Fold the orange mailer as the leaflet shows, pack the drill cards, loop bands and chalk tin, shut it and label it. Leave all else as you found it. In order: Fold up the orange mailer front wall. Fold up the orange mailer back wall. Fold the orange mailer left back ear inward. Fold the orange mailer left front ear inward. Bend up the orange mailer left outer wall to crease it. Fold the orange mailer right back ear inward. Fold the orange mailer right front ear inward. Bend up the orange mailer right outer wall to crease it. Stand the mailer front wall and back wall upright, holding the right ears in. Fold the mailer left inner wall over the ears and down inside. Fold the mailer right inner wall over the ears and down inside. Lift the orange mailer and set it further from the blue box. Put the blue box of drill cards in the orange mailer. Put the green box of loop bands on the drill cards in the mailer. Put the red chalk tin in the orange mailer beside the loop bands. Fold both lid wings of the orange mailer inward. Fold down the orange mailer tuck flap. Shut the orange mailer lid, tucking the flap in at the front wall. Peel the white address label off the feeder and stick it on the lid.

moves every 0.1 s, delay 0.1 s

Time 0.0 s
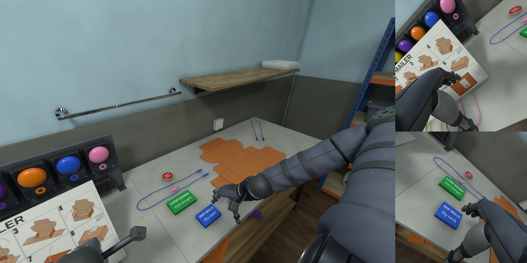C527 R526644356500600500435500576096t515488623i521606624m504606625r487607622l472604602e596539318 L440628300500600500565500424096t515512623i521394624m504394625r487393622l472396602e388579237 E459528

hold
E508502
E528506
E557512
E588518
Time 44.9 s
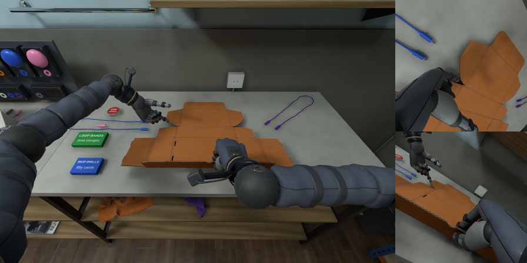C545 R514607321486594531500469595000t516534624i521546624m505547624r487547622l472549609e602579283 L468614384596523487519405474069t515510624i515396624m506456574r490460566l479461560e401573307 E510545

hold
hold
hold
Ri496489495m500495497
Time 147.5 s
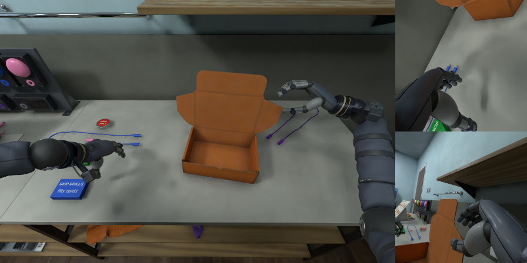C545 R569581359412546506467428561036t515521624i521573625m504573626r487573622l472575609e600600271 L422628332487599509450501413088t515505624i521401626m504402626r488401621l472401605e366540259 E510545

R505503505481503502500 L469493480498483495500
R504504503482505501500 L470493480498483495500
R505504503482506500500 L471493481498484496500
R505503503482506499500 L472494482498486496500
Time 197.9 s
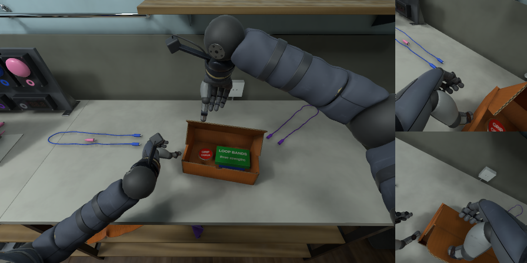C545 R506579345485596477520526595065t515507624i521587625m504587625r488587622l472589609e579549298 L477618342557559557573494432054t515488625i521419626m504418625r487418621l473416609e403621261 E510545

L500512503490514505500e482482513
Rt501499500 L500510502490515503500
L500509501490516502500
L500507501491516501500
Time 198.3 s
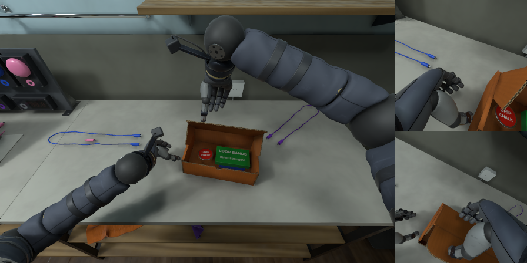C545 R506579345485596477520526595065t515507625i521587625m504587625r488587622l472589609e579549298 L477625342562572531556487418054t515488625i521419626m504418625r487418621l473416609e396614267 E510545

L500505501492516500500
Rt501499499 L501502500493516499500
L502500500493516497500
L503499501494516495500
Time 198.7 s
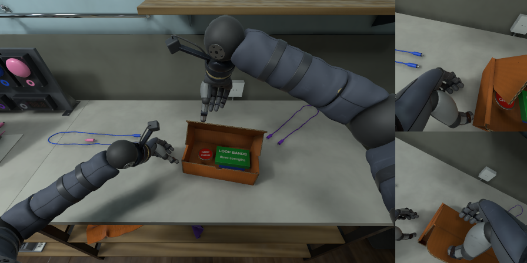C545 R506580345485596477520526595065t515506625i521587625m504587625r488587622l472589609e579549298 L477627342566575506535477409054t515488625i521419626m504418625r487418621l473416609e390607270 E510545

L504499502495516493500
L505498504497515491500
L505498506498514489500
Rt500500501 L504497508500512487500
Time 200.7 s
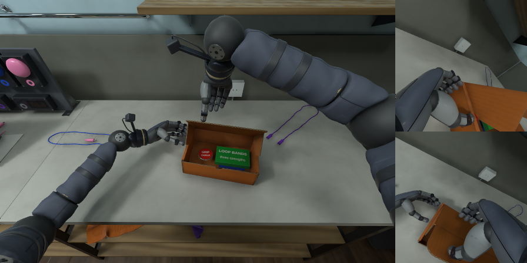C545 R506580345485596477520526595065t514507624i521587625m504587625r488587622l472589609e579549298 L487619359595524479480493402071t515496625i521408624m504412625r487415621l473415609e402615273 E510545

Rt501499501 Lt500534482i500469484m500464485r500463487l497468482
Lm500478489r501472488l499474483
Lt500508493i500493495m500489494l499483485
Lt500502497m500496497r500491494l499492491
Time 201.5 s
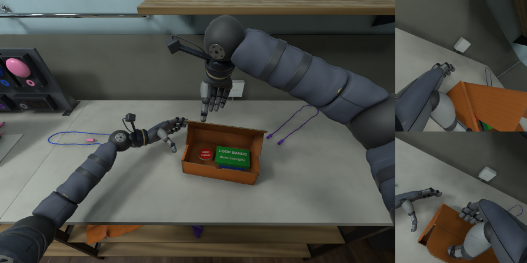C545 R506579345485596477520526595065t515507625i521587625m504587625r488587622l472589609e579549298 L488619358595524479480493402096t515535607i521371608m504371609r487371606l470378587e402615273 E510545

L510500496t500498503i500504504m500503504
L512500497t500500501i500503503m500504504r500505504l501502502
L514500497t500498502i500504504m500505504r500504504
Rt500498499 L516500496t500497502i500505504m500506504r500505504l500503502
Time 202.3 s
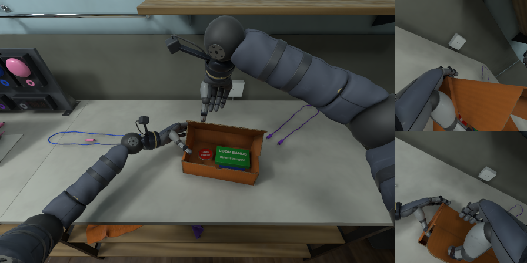C545 R506580345485596477520526595065t515506624i521587625m504587625r488587622l472589609e579549298 L498619355595524479480493402096t515526615i521382617m504382619r487382614l472388597e405617274 E510545

Lt500494502i500505502m500502501
Lt501486505i500510504m500507502r500502502l500499499
Lt501477507i500514505m500509503
Rt500500501 Lt501482505r500501501
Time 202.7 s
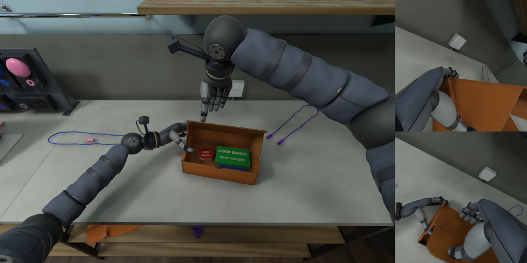C545 R506579345485596477520526595066t515506624i521587625m504587625r488587622l472589609e579549298 L498619355595524479480493402096t515515620i521391621m504387620r487383616l472388597e405616275 E510545

Lt500514495i500492497m500496499l499498498
R499503497 Li500488496m500494499
R498507492 Lt501518493i500489495l499498499
R497511487503500499500t501500500 Lt501504499i500498499m500499500
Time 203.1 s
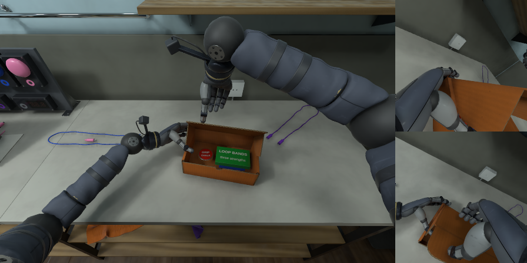C545 R506580344485596477520526595065t515506625i521587625m504587625r488587622l472589609e579549298 L498619355595524479480493402096t515522618i521384619m504384620r487384616l472389597e405616275 E510545

R497512484510500498500 Lt501498501l499498498
R497513484515500497500 L500500500t500496501l500499499
R497515486517500496500 Lt503497501
R498518489517500496500e504504499
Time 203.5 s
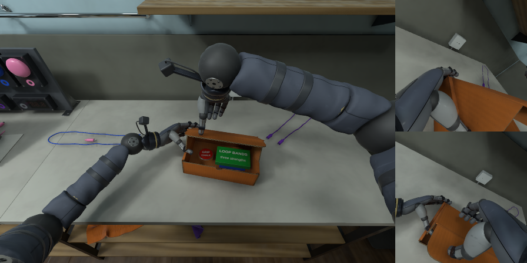C545 R504585338488599492520510597066t515506625i521587625m504587625r488587622l472589609e582551298 L498619355595524479480493402096t511522617i521384618m504384620r487383616l472387596e405617275 E510545

R499520493517500497500e504504499 Lt506499501
R500522498517500497500 Lt507499501
R501524503517500496500t500501500 Lt508499500r500501500
R502523510515500497500 Lt508499500
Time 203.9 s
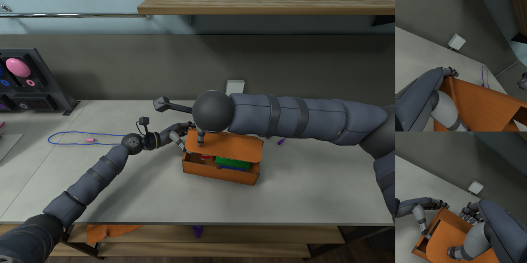C545 R504593337493598517520485597067t515505625i521587625m504587625r488587622l472589609e584553297 L498619355595524479480494402096t511521618i521384618m504384620r487383616l472387596e405617275 E510545

R504521518512500498500t500502499 L500499500499500500500t508500500
R504515518509500498500 Lt508501500
R503508511t500503500 Lt508501500r501502501
Lr501503502
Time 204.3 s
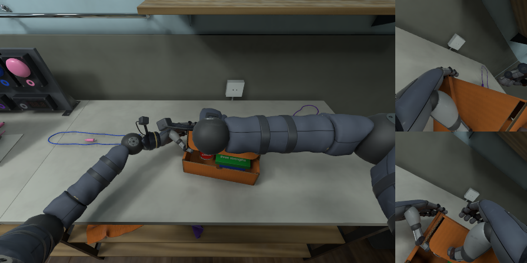C545 R505599343496595531519470594067t515505624i521587625m504587625r488587622l472589609e584558297 L498619355595523479480494402096t518521618i521384618m504384620r487382615l472387596e405617275 E510545

Rt500503501
Rt500504501 Lt503501500
L498501501500504501500t502501500r501504501
L495501503499511501500t501500500m501501500
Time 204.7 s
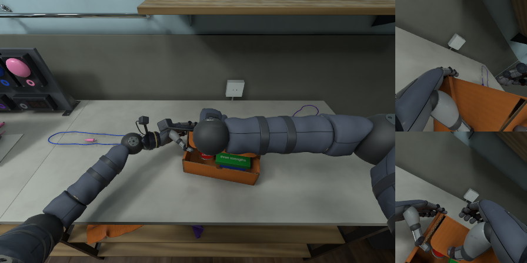C545 R506600344496595532519470593066t515506624i521587625m504587625r488587622l472589609e584558297 L498619355595524478479494402096t520522617i521384618m504384620r487382616l472387596e405617275 E510545

Rt499504500 L492501505499515500500t499500500
L491501505500517500500t496500500r500503502
R500506501499500500500 L493500503500514500500t495500500
R500513499497500500500
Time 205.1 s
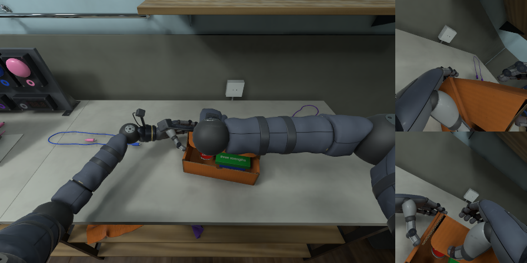C545 R505600344496595532519470593065t515506624i521587625m504587625r488587622l472589609e584558297 L495619357587524457458493410096t518522617i521384618m505384620r488385617l472387596e409615282 E510545

R500518497496500501500 L500500500m499502500
R500520496e500508499 Lt499500500r500502500
R500521494501501499500
R499522493505501498500
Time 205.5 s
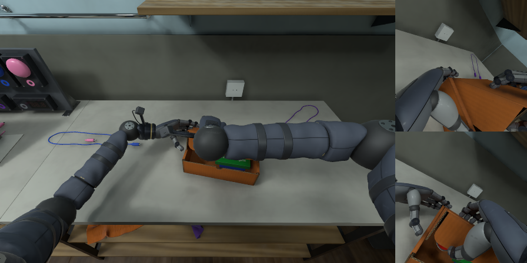C545 R505607342495596528519473594067t515506624i521588625m504589625r488588622l472589609e584562297 L494619357586524455455493411096t515522617i521384618m504384619r487384616l472387596e410614284 E510545

R498522492504501497500 Lr500501501
R497520490498502495500t500505500m500497500
R498516492491502495500t500506501
R499512495485501499500i500497500m500498500r500500499l500498500
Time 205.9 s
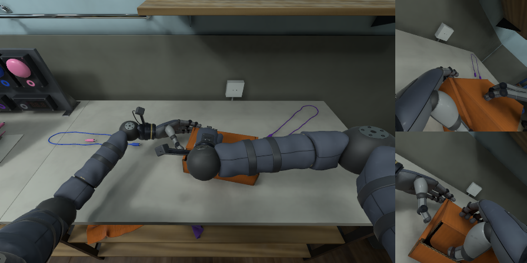C545 R504614338500595532519469593070t515505624i521588625m504591625r488588622l472589609e580566297 L494619357586524455455493411096t515522617i521384618m504384619r487384616l472387596e410614284 E510545

R500511498482500502500t501508500i500493500m500495500r500499500l500496500e504502499 Lm500502501r500501500
R501513500482500503500t501507499m500495500e504502499
R501513500485500503500t501507500r500498500e502502499
R501511499490500502500t501508500i500492501m500494501r500499500e501503499
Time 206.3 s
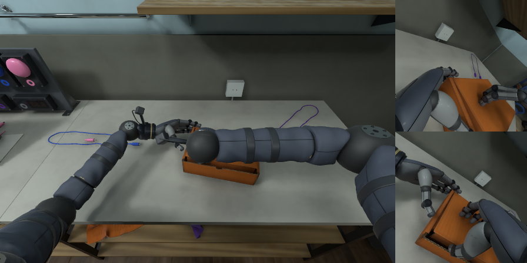C545 R504616337499599513520488597067t515510625i521589625m504594624r488587622l472586609e580565298 L494619357586524455455493411096t515522617i521384618m504383619r487384616l472387596e410614284 E510545

Rt501509500r500499500e500504499 Lm501504501
Rt501510499i499490500m500491501r500498500
Rt501511499i499489500 Lm501505501
R501509500493500501500t501512499i499488500r500498500 Lm500505502
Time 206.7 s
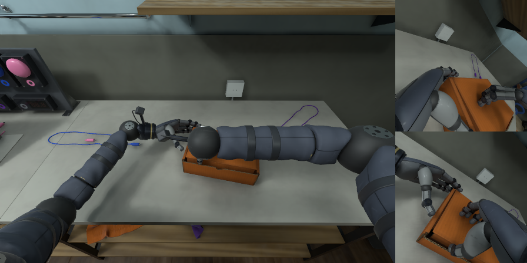C545 R504617337498600509520492598068t515511625i521590625m505596624r488585622l472585609e580565297 L494619357586524455455493411096t515522617i521384618m504382619r487383616l472387596e410614284 E510545

R501508502490501501500t501513499m500490501r500498500 Lm500506502
R501506503488501502500t501514499i500488500r500498500
R501500505488501502500t500503499i500499500m499493500r500502500l500501501
R501501505489501502500t499485500i501508500m500498501r500505500l501502501 Lr501500500
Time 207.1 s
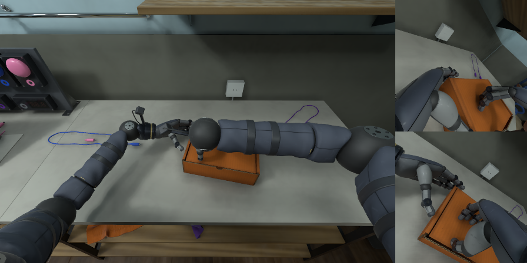C545 R504617338496600498521503598046t516523624i521579625m504588624r488583622l472586609e580566297 L494619357586524455455493411096t515522617i521384618m504385620r487385616l472387596e410614284 E510545

R501501504490501502500t499484501 Lr500499500
R501501502493500502500i500509500m500501502l500502499
Ri500507500 Lm500503501
Ri500506500
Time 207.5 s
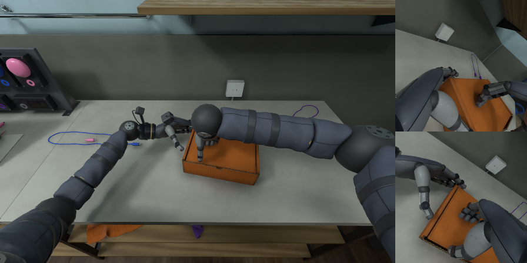C545 R504616339494599488521513597064t515507625i521586625m504585625r488588622l473587610e580565297 L494619357586524455455493411096t515522617i521384618m504385620r488384616l472387596e410614284 E510545

R500500500500500500500l499504499 L500500500
Rm500503501
Ri500499500l499503499
Ri500497500m500503501
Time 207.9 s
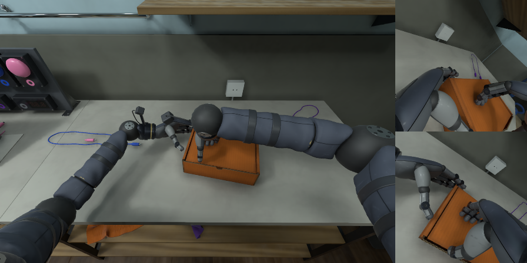C545 R504616339494599488521513597067t515506625i521590625m504585625r488588622l472590609e580565297 L494619357586524455455493411096t515522617i521384618m504385620r488384616l472387596e410614284 E510545

Ri500497500 Lm500502500
Rm500504501
R500503501499500500500
R501505501497500501500m500504500
Rm500505500
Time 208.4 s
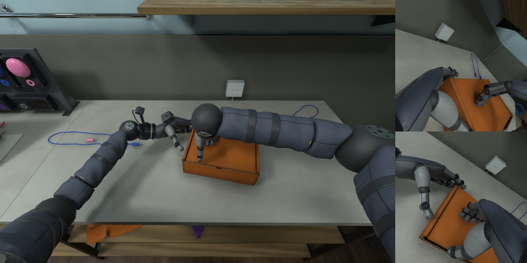C545 R504616339494599488521513597065t515506625i521587625m504585626r488588622l472590609e580565297 L494619357586524455455493411096t515522617i521384618m504385620r488384616l472387596e410614284 E510545

R501505500
Rm500506501
R500505500498501500500i500499500
hold
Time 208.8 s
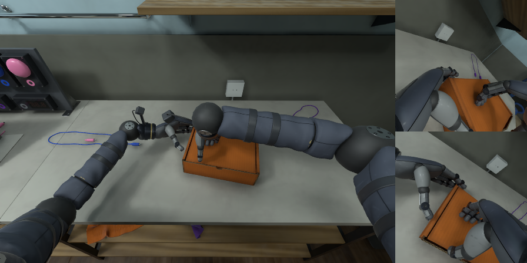C545 R504616339493599487521514597065t515506625i521588625m504585625r488588622l472590609e580566298 L494619357586524455455493411096t515522617i521384618m504385620r488384616l472387596e410614284 E510545

Rm500507502 Lm499502501
R501497500i500499501 L486496503
R502487500 L468491507t500498501i500502501m500501500r500503501l500501501
R516482496501498501500m500505500 L466489505504498503500t500491505i500511506m501500500r500511505l500509507
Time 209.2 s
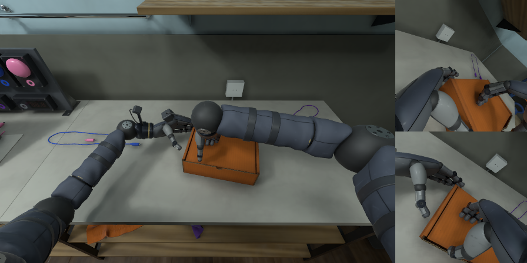C545 R504615339493599486522516596067t515506625i521587626m504590627r488588622l472590609e579565297 L490618357586524455455493411096t515522618i521384619m503385620r488384616l472387596e409613284 E510545

R536484488505495502500m500497499 L477488499510495507500t500489506i500512506r500512505l500510507
R551487483507494503500m500495499e560495473 L486489494514493510500i500513505r500511503l500509506
R554489481506494504500i500500499e561495466 L489489493515493511500t500489503i500510502r500510501l500510505
R552489482506494504500e558495460 L488490494514493511500t500489502i500510501r500513500l500510505
